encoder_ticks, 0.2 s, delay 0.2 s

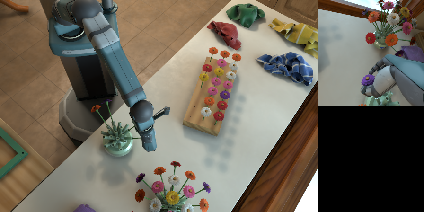R joints -24 47 76 49 29, 600 269 135, -49 11 -86, 87 -5 -50, 26, tips 15 18 124, 15 73 125, 7 44 68. Torso joints 618. Base. Camera 1047 192 1177, -49 11 -87, 18 98 3
1779,2586,2913,2602,2383,26,15,18,124,15,73,125,7,44,68,618,0,0,2048

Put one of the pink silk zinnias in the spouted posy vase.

1762,2606,2853,2643,2382,40,15,9,124,15,84,125,7,44,73,618,0,0,2048
